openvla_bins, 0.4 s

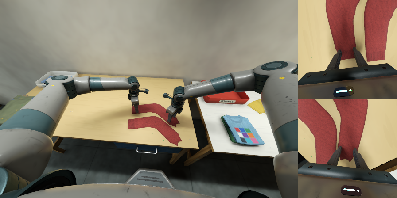R 171 146 744, 0 67 75, 73 -51 46, 49. L -98 77 807, 0 67 75, 12 74 -66, 48. Base. Head 5 48. Camera 1475, 0 -67 -75

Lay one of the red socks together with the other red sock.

128 131 131 128 128 128 97 128 130 130 128 128 128 96 128 128 128 128 128
